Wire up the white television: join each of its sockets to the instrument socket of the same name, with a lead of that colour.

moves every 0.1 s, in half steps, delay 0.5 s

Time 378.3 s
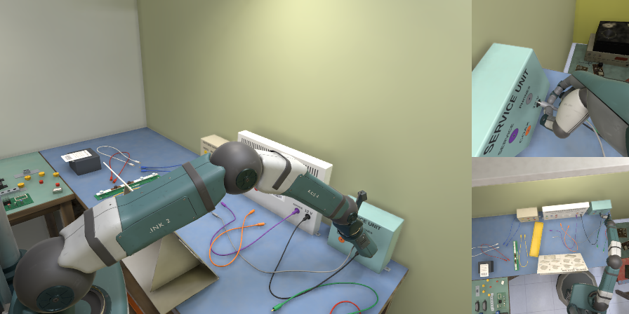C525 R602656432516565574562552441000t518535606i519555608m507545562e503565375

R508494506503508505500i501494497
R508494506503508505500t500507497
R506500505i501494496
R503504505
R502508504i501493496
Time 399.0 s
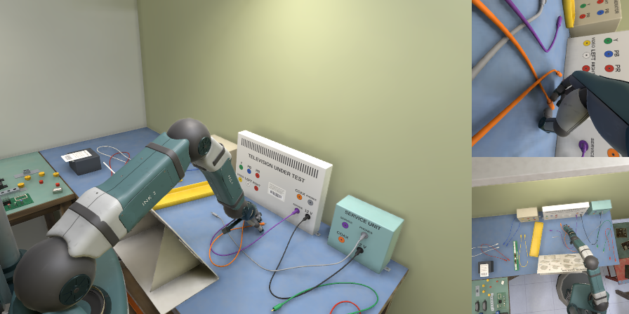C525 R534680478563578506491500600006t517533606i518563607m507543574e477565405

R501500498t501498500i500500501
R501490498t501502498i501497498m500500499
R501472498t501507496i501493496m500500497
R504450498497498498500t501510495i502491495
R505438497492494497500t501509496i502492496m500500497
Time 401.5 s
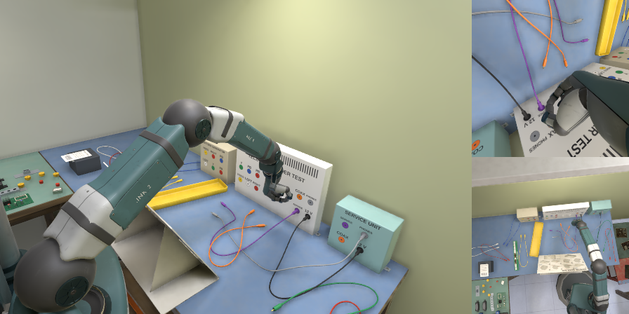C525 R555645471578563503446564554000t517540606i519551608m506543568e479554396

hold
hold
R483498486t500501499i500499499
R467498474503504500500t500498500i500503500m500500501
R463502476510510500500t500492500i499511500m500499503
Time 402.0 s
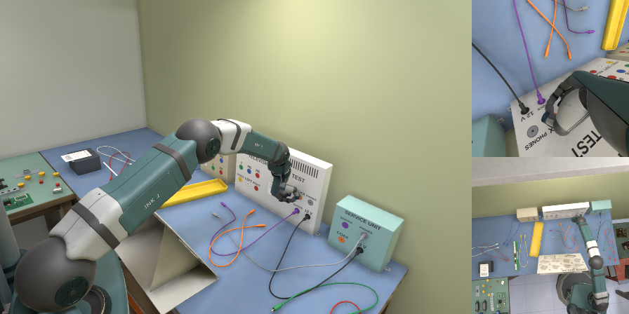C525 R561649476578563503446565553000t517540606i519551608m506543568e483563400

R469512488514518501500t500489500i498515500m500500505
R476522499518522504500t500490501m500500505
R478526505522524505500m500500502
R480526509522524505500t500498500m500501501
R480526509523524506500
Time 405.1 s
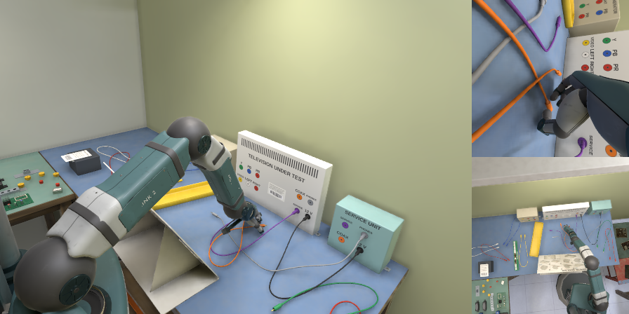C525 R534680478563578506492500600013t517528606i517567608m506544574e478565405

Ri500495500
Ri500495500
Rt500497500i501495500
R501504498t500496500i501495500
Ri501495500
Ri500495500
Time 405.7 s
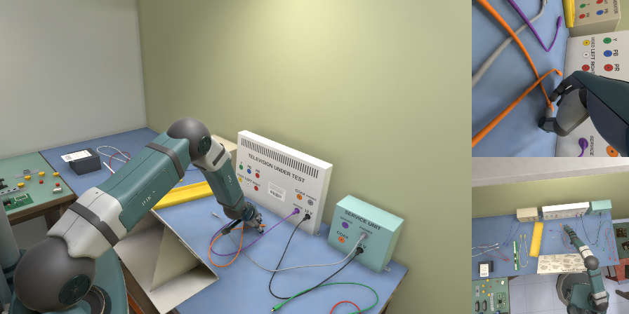C525 R534680478563578506492499600006t518532606i518563608m506544574e478565405

Ri500495500
Ri500496500
Rt500505499i500497499m500500499
Rt501510497i502494496m500500497
Rt501512495i502491494
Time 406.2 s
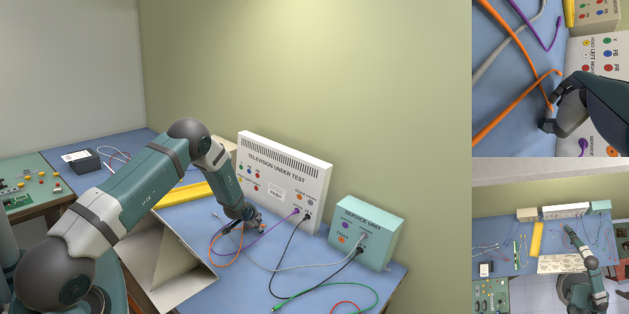C525 R534680478563578506492499600006t518529606i519556608m506544574e478565405

Rm500500497
Rt501510495i501488493m500500497
Rm500500497
Rm500500497
hold
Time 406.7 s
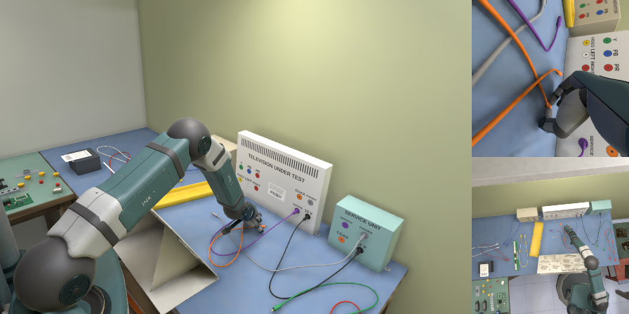C525 R534680478563578506492499600002t518533606i520554608m506544572e478565405

Rm500500497
hold
R498504499m500500497
R498492499
R501474498
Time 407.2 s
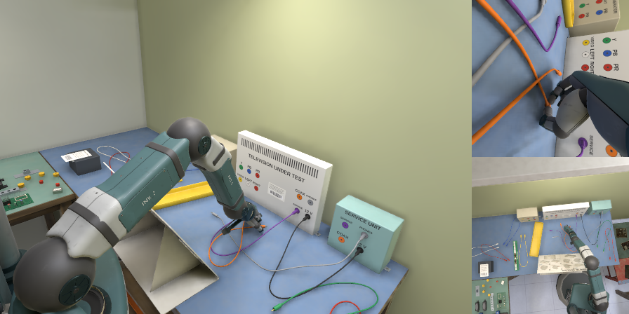C525 R534680478563578506492499600000t518534607i520554608m506544567e478565405

R507450498495496496500t501508495i501489493m500501499
R507436495491494495500t500504497i500492495m500501499
R512436494483488492500t500503498i500493496
R519446492477484490500
R523458490474482487500t500503497
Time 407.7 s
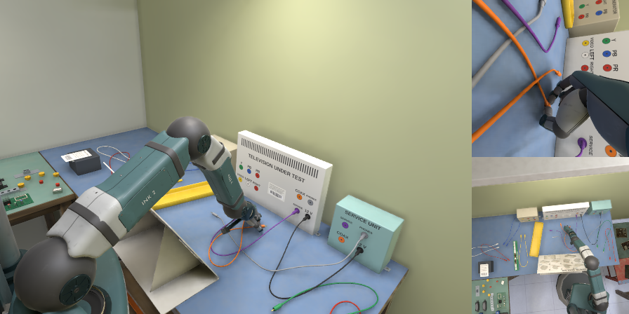C525 R534677478563578506492499600000t518534607i520554609m506544564e477562404

R524466489474480487500
R524470489473478489500
R526468490473478489500
R524470489473476489500
R523470487475476490500
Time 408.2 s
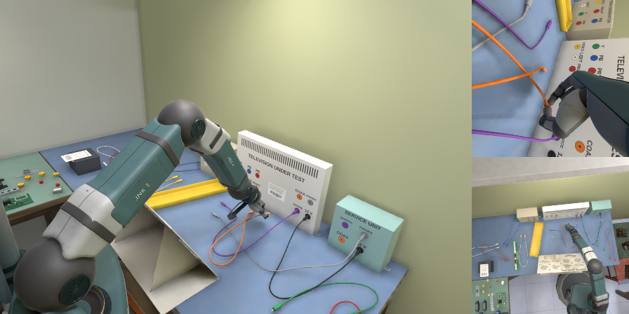C525 R538662476569573501480517597001t518533607i519554609m506545563e475553399

R524470489475476493500
R526470487475476493500
R526470487475474493500
R524470489477474494500
R526474493478476495500
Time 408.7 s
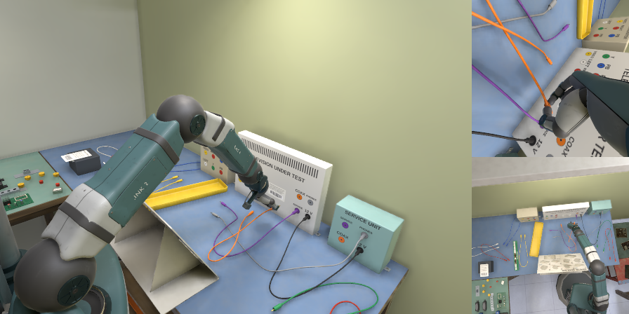C525 R544654473576565500463543583001t519533607i519554609m506545563e475550396

R530482498481478495500
R534500512487486497500
R538516523493492499500
R535520527t499504497i502492495
R529514525
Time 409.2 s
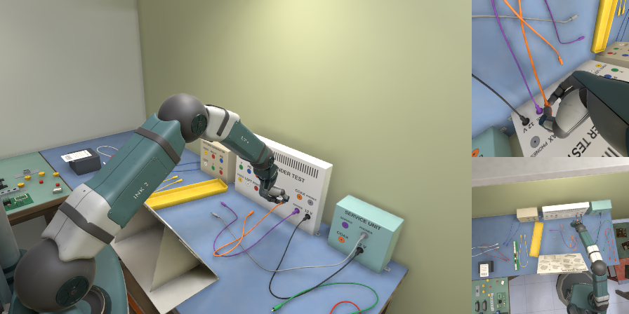C525 R551645470579561505449562560001t519533607i519554609m506545563e477550395

R514506514t499503497
hold
hold
R500500500
hold
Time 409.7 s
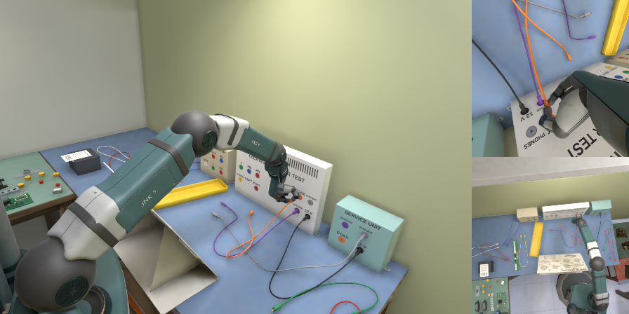C525 R560648476580560506446566551001t518533607i520554609m506545563e482561399

R500500500
hold
hold
hold
R503500502499504504500
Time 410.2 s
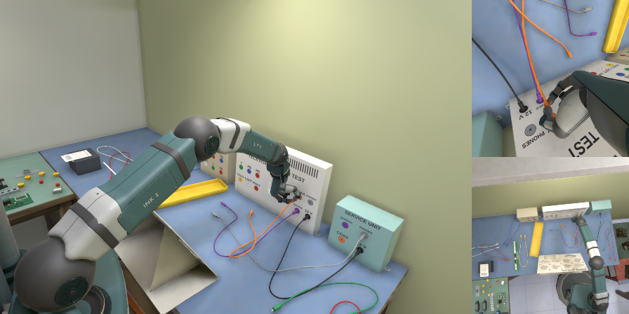C525 R560648476580560507446566551001t518534607i520554609m506545563e483562399

R503498505495508509500
R505498507494508511500
R505500507495508509500
R503502505
R503504505499500502500
R503504505
R503504505500500500500
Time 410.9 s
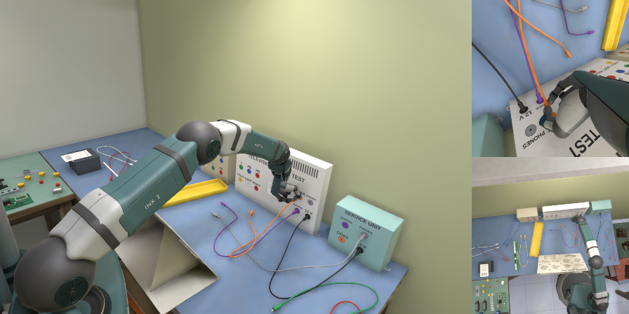C525 R561648477577564502445565552001t518534607i520554609m506545563e484566401

R505502504
R506500505t499504497i500491494
R508500506t499505497i501490494
R508500506t499507496i502489493
Rt499508495i503488492
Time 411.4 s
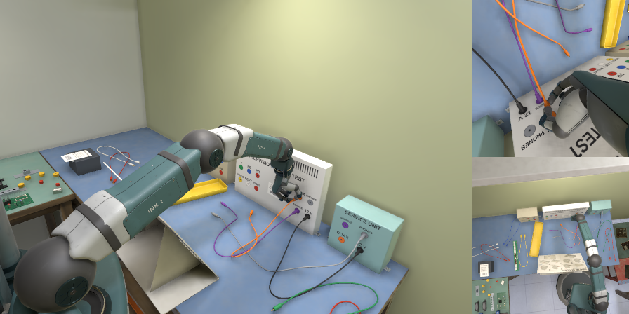C525 R562649479575566499444564552001t519534607i520554609m506545563e485571402

Rt499509495
Ri502487491
Rt499510494
hold
hold
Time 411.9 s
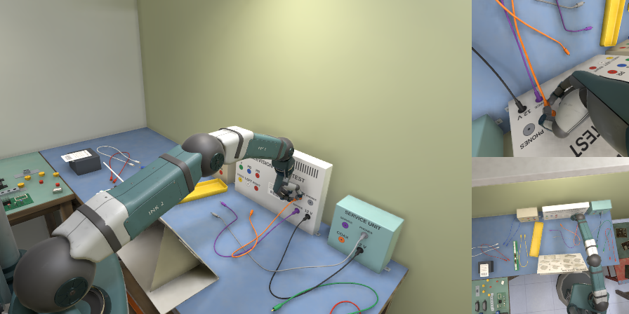C525 R563649479575566499444564552001t519533607i520554609m506545563e485573403

R505498504t498512493i503485490
R507498508t499515490i504483487
R510498510t499516490i504482487
R510498510
R509498507
hold
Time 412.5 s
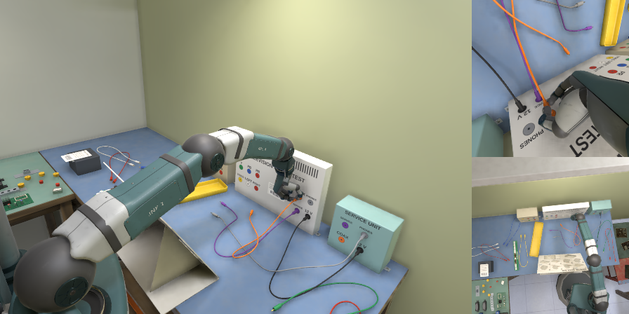C525 R563649479575566499444564552001t520533607i519554608m506545563e485573403

hold
R505498504t499513494i503486491
R502498501t499504498i501495497
Rt500499500i500501500
R500498500t500496501i500503500
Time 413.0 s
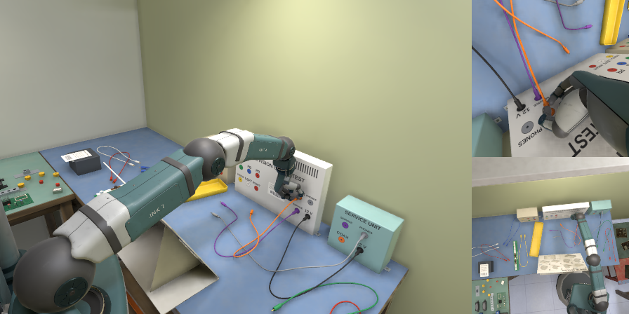C525 R564649480575566499444564552001t520533607i519554608m506545563e486576403

R491494498t500494501i499505500
R484488498t498492499i498514499m500499505
R480484497500498500500t498497499i498510499m500499506
R478484498t498500499i499506500m500500506
R480484500500498500500i500501500m500500506
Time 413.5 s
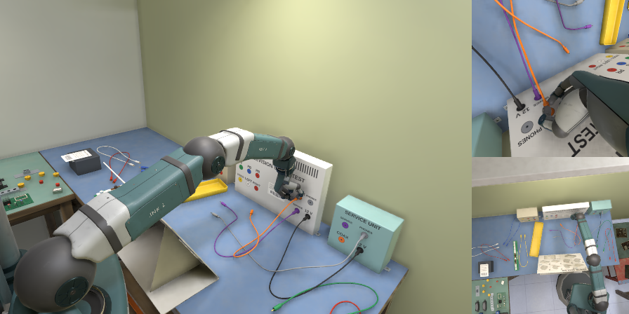C525 R564649480575566499444564552003t520532607i519555608m506545563e486575403

R483484499m500500505
R490490500500498500500m500499504
hold
Rm500500501
hold
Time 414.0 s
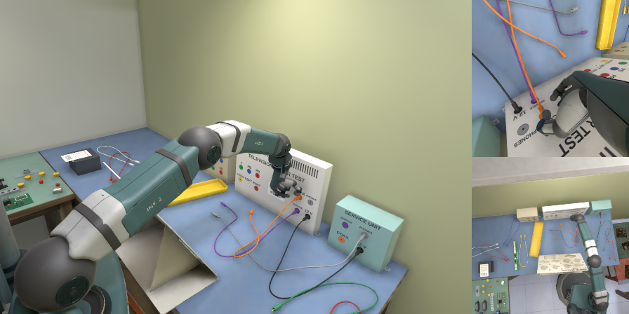C525 R559645480575566501443564552014t518527607i517566608m506544570e483567402

R497498498t500497500i500503500
R486482489499500502500
R475466480
R471460479503506502500
R475466483508514503500
R482486494511522506500
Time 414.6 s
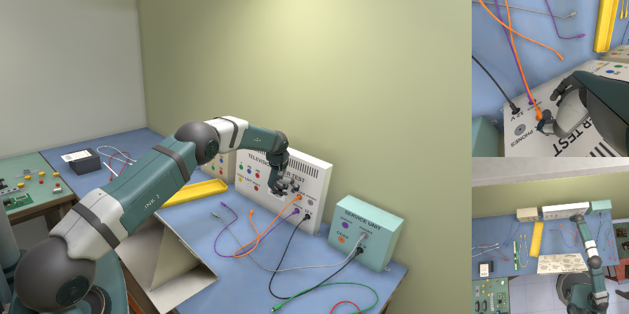C525 R557644480575566501443564551013t517527607i517567608m506543574e482565402

R487506500512528507500
R489516504515532510500
R489516507515534510500
R488516506515532510500
R491516505517532508500
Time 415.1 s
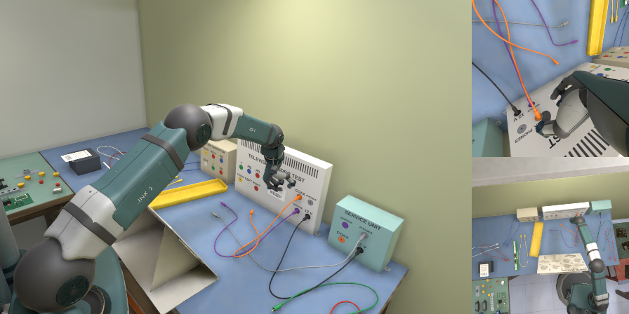C525 R551636476574567498446561557017t517524607i517569608m506544574e477553397

R491514505518532509500
R489516504517532511500
R488516506517532511500
R488516506517530511500
R489514507518530509500
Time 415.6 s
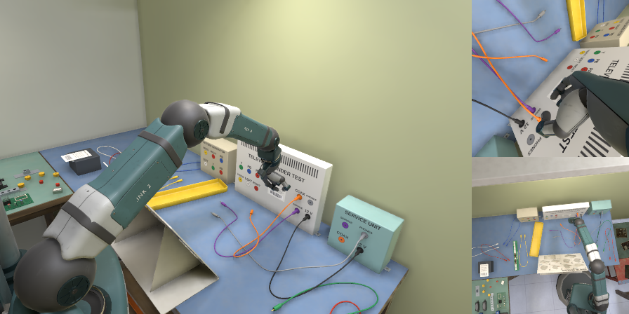C525 R548640477565575487462547579017t517524607i517569608m506544574e477553398

R489516504520532510500
R489516504519530512500
R489516504519530512500
R488516506519530512500
R488516506520530513500
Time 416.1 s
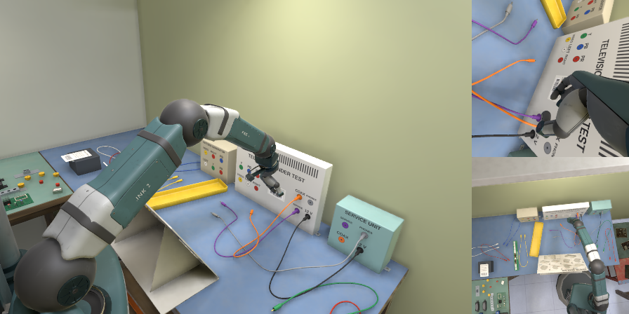C525 R545645478553583482484530594017t517524607i517569608m506544574e476552398

R489516504520528513500
R491516505520528513500
R489516504519528515500
R489516504519528515500
R488516506520528513500
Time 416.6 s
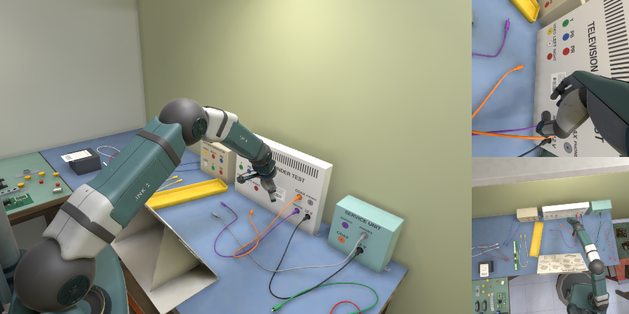C525 R541650479537592485510512599017t517524607i517569608m506544574e476552398

R488516506522528515500
R489516504520528516500
R489516504520526516500
R489518504522526515500
R489518504522526515500
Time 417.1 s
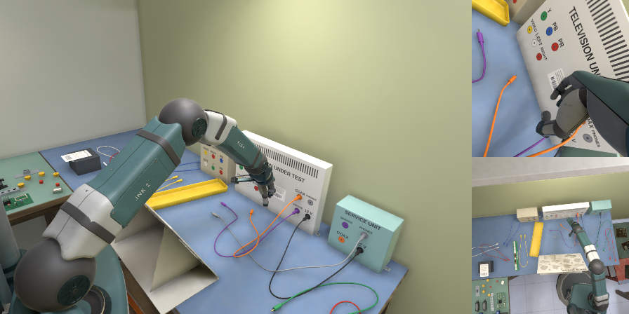C525 R538654481522597495536497593017t517524607i517569608m506544574e476552398

R489518504522526517500
R489516504522526517500
R489518504522524517500
R489516504522524517500
R489516504522524517500
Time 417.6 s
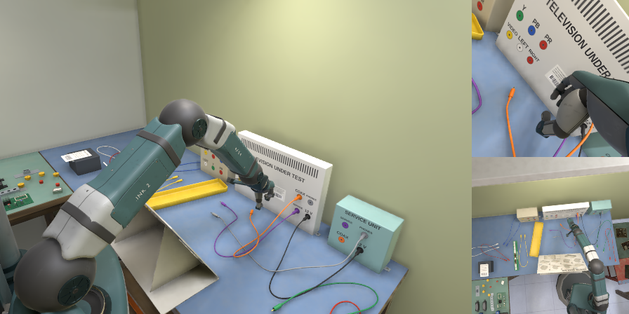C525 R534659483507599511560487579017t517524607i517569608m506544574e476553399

R488516506524524519500
R488518506524522519500
R489520504524522519500
R489520504522522520500
R489522504522522520500
